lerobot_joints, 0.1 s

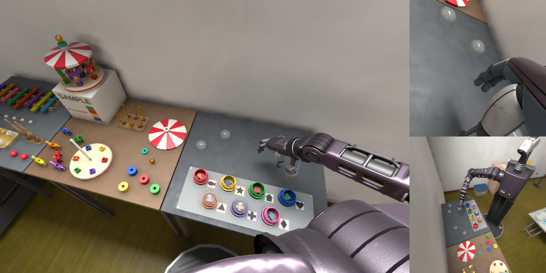R joints -34 68 4 112 53 -33 10, 353 -352 85, 0 1 -100, 97 25 0, 67, tips 13 -1 104, 20 79 105, 5 79 105, -8 34 55, -18 33 50. Torso joints 717. Base. Head -20 54. Camera 118 -28 678, 55 -20 -81, -34 -94 0
{"j1.pos": -33.9, "j2.pos": 68.1, "j3.pos": 4.0, "j4.pos": 112.4, "j5.pos": 53.1, "j6.pos": -32.9, "j7.pos": 10.4, "grip.pos": 83, "thumb_x.pos": 12.9, "thumb_y.pos": -0.9, "thumb_z.pos": 104.3, "index_x.pos": 19.7, "index_y.pos": 78.9, "index_z.pos": 105.5, "middle_x.pos": 5.1, "middle_y.pos": 79.1, "middle_z.pos": 105.3, "ring_x.pos": -8.4, "ring_y.pos": 33.5, "ring_z.pos": 54.9, "little_x.pos": -18.0, "little_y.pos": 32.7, "little_z.pos": 50.1, "t1.pos": 717.3, "forward.pos": 0.0, "left.pos": 0.0, "turn_left.pos": 0.0, "pan.pos": -20.2, "tilt.pos": 54.4}

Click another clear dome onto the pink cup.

{"j1.pos": -26.0, "j2.pos": 66.5, "j3.pos": 2.2, "j4.pos": 104.7, "j5.pos": 52.9, "j6.pos": -36.0, "j7.pos": 13.9, "grip.pos": 84, "thumb_x.pos": 13.0, "thumb_y.pos": -0.8, "thumb_z.pos": 104.3, "index_x.pos": 19.6, "index_y.pos": 79.0, "index_z.pos": 105.4, "middle_x.pos": 5.0, "middle_y.pos": 79.0, "middle_z.pos": 105.3, "ring_x.pos": -8.4, "ring_y.pos": 33.6, "ring_z.pos": 55.1, "little_x.pos": -17.3, "little_y.pos": 32.7, "little_z.pos": 49.6, "t1.pos": 717.2, "forward.pos": -0.1, "left.pos": 0.0, "turn_left.pos": 0.0, "pan.pos": -20.0, "tilt.pos": 54.3}
